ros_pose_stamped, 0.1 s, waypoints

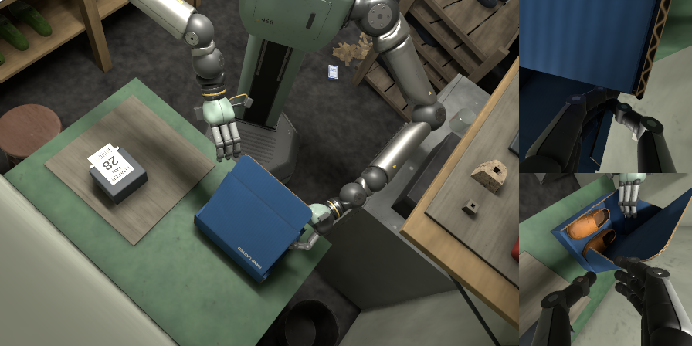R 537 -72 250, 58 39 -71, 58 41 70, 26, tips 0 -22 145, 23 21 147, 0 21 147, -23 21 147. L 694 160 127, 71 -67 -20, 66 74 -13, 0, tips 0 12 143, 23 11 141, 0 -2 147, -23 -2 146. Base. Camera 1019 -38 1197, -43 7 -90, -21 96 17
right_pose: {position: {x: 0.5374, y: -0.0723, z: 0.2497}, orientation: {x: 0.427, y: 0.821, z: 0.333, w: 0.180}}
right_gripper: {position: 0.0257}
right_thumb: {thumb_x: 0.0000, thumb_y: -0.0225, thumb_z: 0.1449}
right_index: {index_x: 0.0230, index_y: 0.0207, index_z: 0.1469}
right_middle: {middle_x: 0.0000, middle_y: 0.0209, middle_z: 0.1468}
right_ring: {ring_x: -0.0230, ring_y: 0.0212, ring_z: 0.1465}
left_pose: {position: {x: 0.6937, y: 0.1598, z: 0.1270}, orientation: {x: 0.240, y: 0.738, z: -0.272, w: 0.570}}
left_gripper: {position: 0.0000}
left_thumb: {thumb_x: 0.0000, thumb_y: 0.0123, thumb_z: 0.1433}
left_index: {index_x: 0.0230, index_y: 0.0106, index_z: 0.1406}
left_middle: {middle_x: 0.0000, middle_y: -0.0022, middle_z: 0.1467}
left_ring: {ring_x: -0.0230, ring_y: -0.0016, ring_z: 0.1464}
base: {forward: 0.0000, left: 0.0000, turn_left: 0.000}

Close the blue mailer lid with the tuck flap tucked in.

right_pose: {position: {x: 0.5399, y: -0.0747, z: 0.2556}, orientation: {x: 0.454, y: 0.792, z: 0.388, w: 0.130}}
right_gripper: {position: 0.0254}
right_thumb: {thumb_x: 0.0000, thumb_y: -0.0223, thumb_z: 0.1450}
right_index: {index_x: 0.0230, index_y: 0.0208, index_z: 0.1468}
right_middle: {middle_x: 0.0000, middle_y: 0.0202, middle_z: 0.1467}
right_ring: {ring_x: -0.0230, ring_y: 0.0222, ring_z: 0.1465}
left_pose: {position: {x: 0.6944, y: 0.1607, z: 0.1252}, orientation: {x: 0.238, y: 0.739, z: -0.274, w: 0.568}}
left_thumb: {thumb_x: 0.0000, thumb_y: -0.0056, thumb_z: 0.1351}
left_index: {index_x: 0.0230, index_y: 0.0105, index_z: 0.1402}
left_middle: {middle_x: 0.0000, middle_y: 0.0143, middle_z: 0.1382}
left_ring: {ring_x: -0.0230, ring_y: 0.0132, ring_z: 0.1385}
base: {forward: -0.0001, left: -0.0001, turn_left: 0.001}
